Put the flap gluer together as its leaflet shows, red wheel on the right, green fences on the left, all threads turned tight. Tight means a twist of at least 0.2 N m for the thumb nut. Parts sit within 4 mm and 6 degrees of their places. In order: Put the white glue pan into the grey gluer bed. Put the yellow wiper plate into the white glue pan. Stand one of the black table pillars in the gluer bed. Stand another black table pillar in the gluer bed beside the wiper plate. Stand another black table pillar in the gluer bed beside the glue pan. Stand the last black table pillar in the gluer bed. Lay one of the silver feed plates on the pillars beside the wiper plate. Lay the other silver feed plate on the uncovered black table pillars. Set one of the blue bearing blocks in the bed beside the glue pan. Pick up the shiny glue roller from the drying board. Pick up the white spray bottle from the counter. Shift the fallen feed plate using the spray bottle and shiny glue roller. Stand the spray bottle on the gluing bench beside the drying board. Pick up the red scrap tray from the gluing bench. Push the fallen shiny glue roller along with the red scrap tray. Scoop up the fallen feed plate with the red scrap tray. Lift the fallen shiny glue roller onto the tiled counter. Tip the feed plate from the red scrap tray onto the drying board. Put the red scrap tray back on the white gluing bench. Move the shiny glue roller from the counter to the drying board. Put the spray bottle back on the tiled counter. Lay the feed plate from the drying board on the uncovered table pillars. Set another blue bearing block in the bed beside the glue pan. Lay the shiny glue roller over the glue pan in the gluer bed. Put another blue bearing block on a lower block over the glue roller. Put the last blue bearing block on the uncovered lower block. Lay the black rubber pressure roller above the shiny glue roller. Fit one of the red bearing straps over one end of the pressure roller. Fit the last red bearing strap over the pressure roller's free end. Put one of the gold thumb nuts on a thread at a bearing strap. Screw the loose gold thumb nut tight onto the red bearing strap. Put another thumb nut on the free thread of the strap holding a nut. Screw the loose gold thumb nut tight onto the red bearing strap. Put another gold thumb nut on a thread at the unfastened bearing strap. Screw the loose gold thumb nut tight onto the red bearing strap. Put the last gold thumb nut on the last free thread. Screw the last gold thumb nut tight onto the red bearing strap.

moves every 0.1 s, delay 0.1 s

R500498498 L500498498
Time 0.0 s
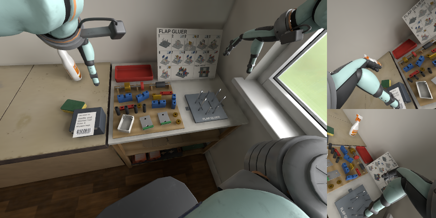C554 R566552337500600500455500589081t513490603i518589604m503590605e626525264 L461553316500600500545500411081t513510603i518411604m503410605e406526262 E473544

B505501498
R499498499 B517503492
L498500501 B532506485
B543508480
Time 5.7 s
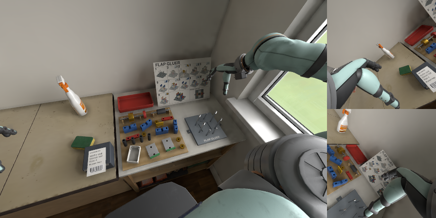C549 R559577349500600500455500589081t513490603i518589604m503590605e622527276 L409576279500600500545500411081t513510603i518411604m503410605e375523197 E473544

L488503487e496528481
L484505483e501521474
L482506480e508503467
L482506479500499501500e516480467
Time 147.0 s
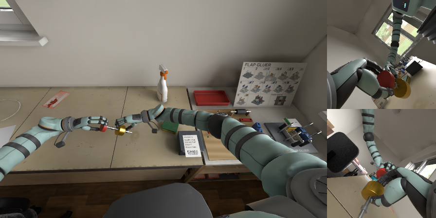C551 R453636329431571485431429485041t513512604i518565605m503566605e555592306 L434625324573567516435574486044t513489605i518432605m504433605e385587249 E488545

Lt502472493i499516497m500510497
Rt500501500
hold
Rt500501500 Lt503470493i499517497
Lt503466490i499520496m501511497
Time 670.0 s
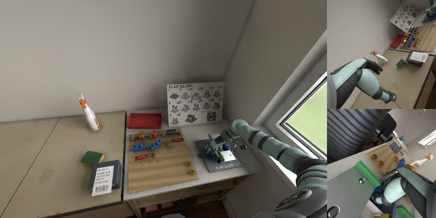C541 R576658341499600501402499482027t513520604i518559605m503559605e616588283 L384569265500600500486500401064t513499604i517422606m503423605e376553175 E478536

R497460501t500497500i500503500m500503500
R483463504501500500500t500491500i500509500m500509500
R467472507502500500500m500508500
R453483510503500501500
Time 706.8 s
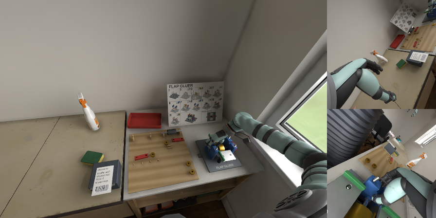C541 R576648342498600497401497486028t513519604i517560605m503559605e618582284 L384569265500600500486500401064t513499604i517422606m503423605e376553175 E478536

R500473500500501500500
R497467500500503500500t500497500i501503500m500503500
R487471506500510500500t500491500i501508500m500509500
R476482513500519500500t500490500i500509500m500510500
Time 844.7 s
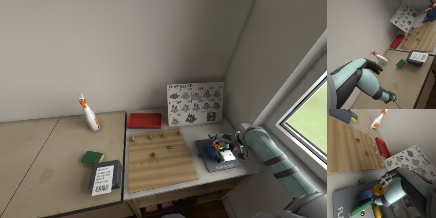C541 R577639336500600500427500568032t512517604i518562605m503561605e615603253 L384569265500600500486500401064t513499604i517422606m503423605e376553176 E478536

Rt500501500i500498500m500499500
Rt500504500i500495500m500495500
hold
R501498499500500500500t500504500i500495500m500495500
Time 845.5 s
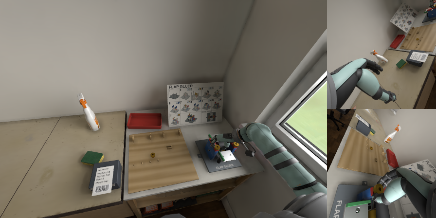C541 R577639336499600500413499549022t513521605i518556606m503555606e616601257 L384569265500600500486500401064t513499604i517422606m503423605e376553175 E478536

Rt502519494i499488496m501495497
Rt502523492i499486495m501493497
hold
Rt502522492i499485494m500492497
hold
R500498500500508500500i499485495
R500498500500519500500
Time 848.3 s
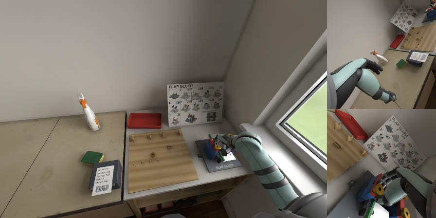C541 R577639336500600500489500599023t506521604i519557606m504557605e605612246 L384569265500600500486500401064t513499604i517422606m503423605e376553176 E478536

Rt505497501
hold
Rt502500500
R500498499
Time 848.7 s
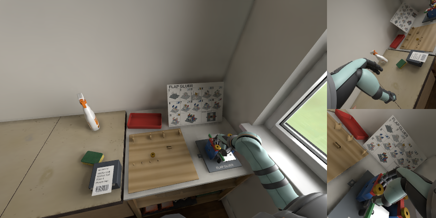C541 R577639336500600500489500599034t511516605i518563606m504563605e605612246 L384569265500600500486500401064t513499604i517422606m503423605e376553175 E478536

R500492499
R500483500t501499500
R492478500500498500500t501497500i500503500m500503500
R481477500500496500500e501499516
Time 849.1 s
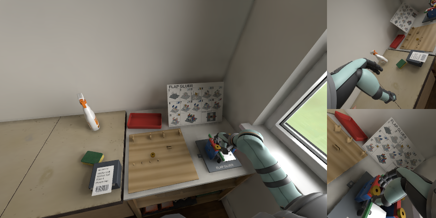C541 R577635336500600500488500599034t512516605i518563606m504563605e607611247 L384569265500600500486500401064t513499604i517422606m503423605e376553176 E478536

R465488500500493500500e492506519
R450503501500490500500e484511521
R443513501500488500500e477515519
R442519500500488501500
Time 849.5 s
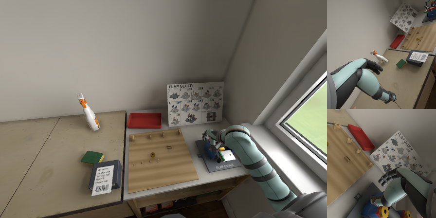C541 R559633337500600500476500597039t513513605i518566606m504565606e604613255 L384569265500600500486500401064t513499604i517422606m503423605e376553175 E478536

R442522500500488501500
R442523500500488501500
R443523501500488501500
R443523501500488501500
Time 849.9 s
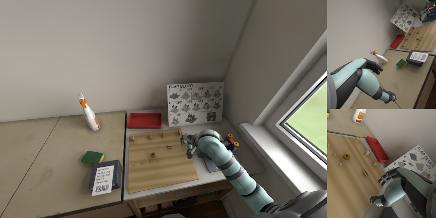C541 R533643337500600500459500591040t513513605i518566606m504566606e591620263 L384569265500600500486500401064t513499604i517422606m503423605e376553175 E478536

R442524500500488500500
R443523500500488501500
R447521500500489501500
R453519500500490501500
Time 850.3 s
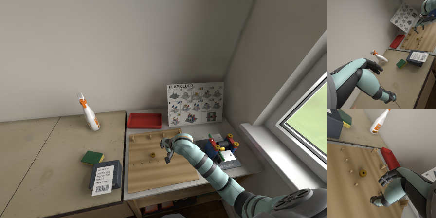C541 R508653338500600500443501582040t513513605i518566606m504566606e577624271 L384569265500600500486500401064t513499604i517422606m503423605e376553175 E478536

R464515500500492501500
R477510500501495501500
R489506500
R497503499500499501500
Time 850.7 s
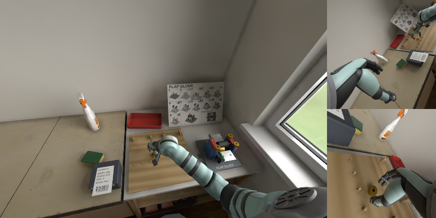C541 R493660338500600500435500576040t513513605i518566606m504566606e567624276 L384569265500600500486500401064t513499604i517422606m503423605e376553175 E478536

R500501499
hold
R502500500
hold
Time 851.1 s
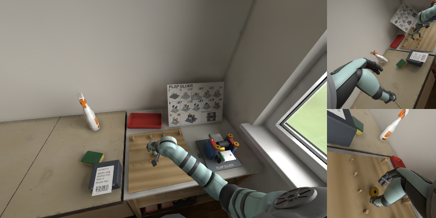C541 R493661338500600500435500576040t513513605i518566606m504566606e567624276 L384569265500600500486500401064t513499604i517422606m503423605e376553175 E478536

hold
R501504499
R501509499
R501510500
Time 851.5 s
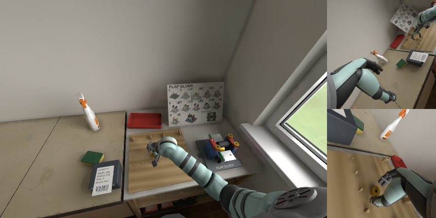C541 R493662338500600500435500576040t513513605i518566606m504566606e567624276 L384569265500600500486500401064t513499604i517422606m503423605e376553175 E478536

R502508500t500504500i500497500m500497500
R501504500t500506500i500494500m500495500
Rt500506500m500495500
Rt500505500i500494500m500495500
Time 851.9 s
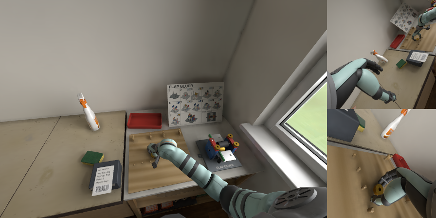C541 R493666338500600500435500576032t513517605i518562606m504562606e567624275 L384569265500600500486500401064t513499604i517422606m503423605e376553175 E478536

Rt500505500i500494500m500494500
Rt500505500i500494500m500495500
Rt500505500i500494500m500494500
Rt500500499i500499500m500494500
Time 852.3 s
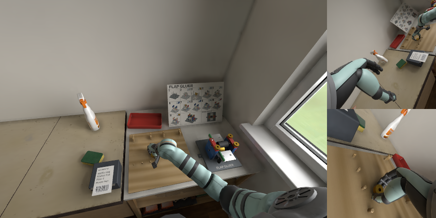C541 R493666338500600500435500576022t513521605i518556606m504556606e567624276 L384569265500600500486500401064t513499604i517422606m503423605e376553175 E478536

Rt500504499i500497499m500499499
Rt500509497i500494498m500499498
R502498499t500511498
R505492500
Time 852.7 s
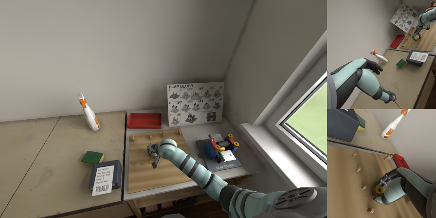C541 R493666338500600500435500576021t513522604i518555606m504555605e567624276 L384569265500600500486500401064t513499604i517422606m503423605e376553175 E478536

R510486501t501509498m500497499
R522482502
R534479504t502509498i499494498
R544477506i499493498
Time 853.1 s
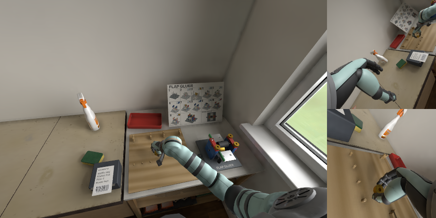C541 R500660339499600500435499576020t512522604i518555606m504556605e571624275 L384569265500600500486500401064t513499604i517422606m503423605e376553175 E478536

R551478507t502511497
R554479507t501512497i499492498
R554480507
R554481507e537481495
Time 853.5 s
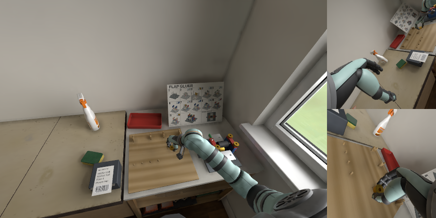C541 R522651342499600500435499576020t513523604i518555606m504555605e588618274 L384569265500600500486500401064t513499604i517422606m503423605e376553175 E478536

R554480507t501511497e535479494
R554480507e535476494
R554481507e533475493
R554482507e529475492
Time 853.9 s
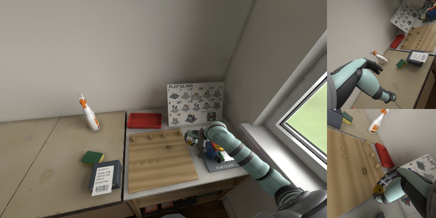C541 R546642345499600500435499576020t513523604i518555606m504555605e604609271 L384569265500600500486500401064t513499604i517422606m503423605e376553175 E478536

R553482507e525475491
R548484506e520479492
R541488504
R529494503
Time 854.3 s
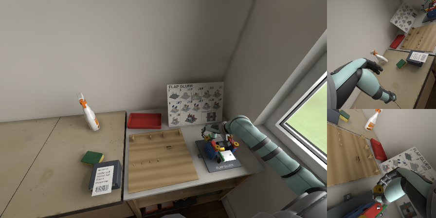C541 R568635348499600500435499576020t513523604i518555606m504555605e616598267 L384569265500600500486500401064t513499604i517422606m503423605e376553175 E478536

R518498502
R509499501
hold
R500499499500500499500
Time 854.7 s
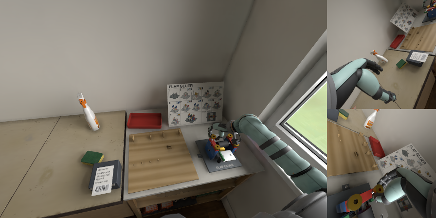C541 R575635349499600500435499576020t513523604i518555606m504555605e618595265 L384569265500600500486500401064t513499604i517422606m503423605e376553175 E478536

hold
hold
hold
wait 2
R500500499499500502500
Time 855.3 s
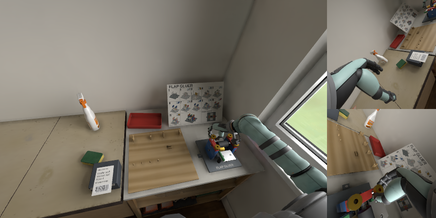C541 R575635349500600500435500576020t513523604i518555606m504555605e618595266 L384569265500600500486500401064t513499604i517422606m503423605e376553175 E478536

R500502499498500503500
R500502499
R500502499
R500503499
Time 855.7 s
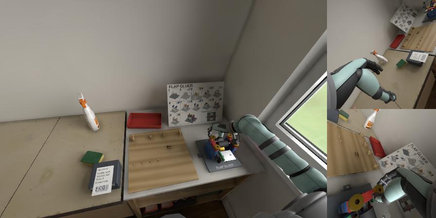C541 R574636349497600498435500576020t513523604i518555606m504556605e618595266 L384569265500600500486500401064t513499604i517422606m503423605e376553175 E478536

R501503499500502500500
R501500500500508500500
R500499499500516500500
R500499499500529500500e492514489
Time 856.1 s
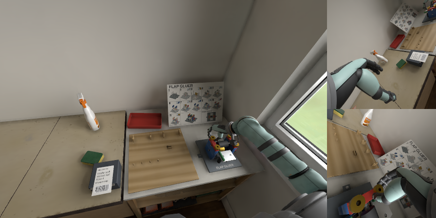C541 R575638349497600498442500581020t513523604i518555606m504555605e618596265 L384569265500600500486500401064t513499604i517422606m503423605e376553175 E478536

R500499499500539500500
R500499499501537500500
R501498500501530500500
R501498500500517500500
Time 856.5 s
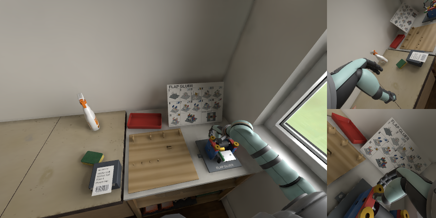C541 R574638349496600500489499599020t512523604i518555606m504556605e613604261 L384569265500600500486500401064t513499604i517422606m503423605e376553175 E478536

Rt502509498m500497500
Rt502507499i500493498m500498500
hold
Rt502508498
hold
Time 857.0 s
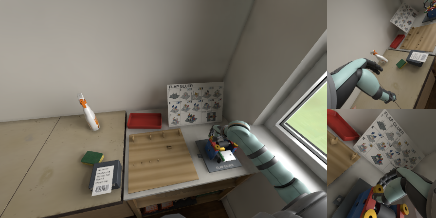C541 R574638350497600500499500600020t512522604i518555606m504555605e611606261 L384569265500600500486500401064t513499604i517422606m503423605e376553175 E478536

hold
hold
Rt501504499i500497499m500499500
Rt500500501i500499500m500499500
Rt500499500i500501500m500501500
Rt500498500i500502500m500502500
Ri500502500m500503500
Rt500497500i500503500m500503500
R500499499i500504500m500504500
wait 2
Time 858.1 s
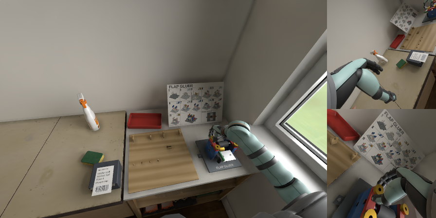C541 R574638349497600500499500600029t512518605i518560606m504560606e611606261 L384569265500600500486500401064t513499604i517422606m503423605e376553175 E478536

Rt501500500
R501499501500500499500i499500500
R502500503500500497500
R498500505
R490500506500500499500
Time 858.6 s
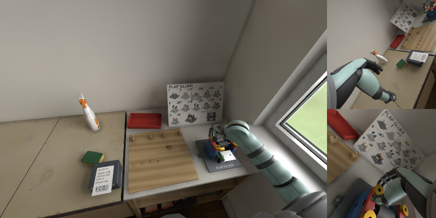C541 R575638350499600500499500600031t513518605i518561606m504561606e610606263 L384569265500600500486500401064t513499604i517422606m503423605e376553175 E478536

R488499510
R492498516t501504500
R501499518t500505499
R512499515t499507499
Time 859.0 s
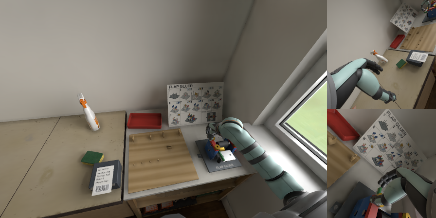C541 R571638355500600500499500600035t514514605i517561606m504561606e607607268 L384569265500600500486500401064t513499604i517422606m503423605e376553176 E478536

R519499507t497506499
R522499495t493503499
R517500486t492499500
R508500481t492493501
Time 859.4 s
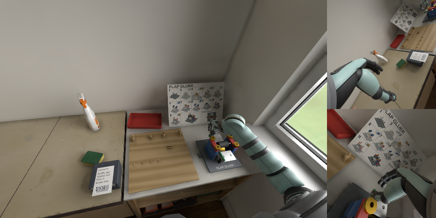C541 R577638358500600500499500600022t517526603i517561606m504561606e610605268 L384569265500600500486500401064t513499604i517422606m503423605e376553175 E478536

R498500481t496490502
R489500486t499489502
R484499493t501491501
R483498501t504494501
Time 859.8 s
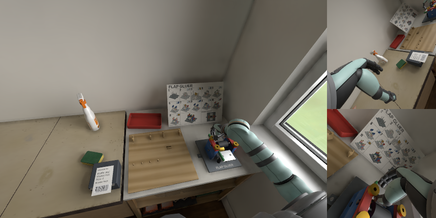C541 R576639352500600500499500600028t507520604i517561606m504561606e610605264 L384569265500600500486500401064t513499604i517422606m503423605e375553176 E478536

R486499509t506498501
R492499516t506501500
R501499517t505506500
R512499515t503509499e498499508
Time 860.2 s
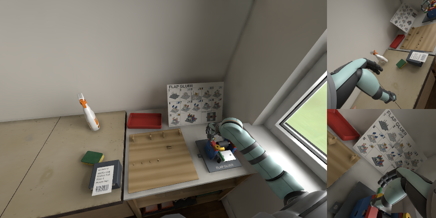C541 R571639355500600500499500600039t512509605i517561606m504561606e608607268 L384569265500600500486500401064t513499604i517422606m503423605e376553176 E478536

R519498508t499510499
R521499497t495510499
R518500487
R510500481t491496501
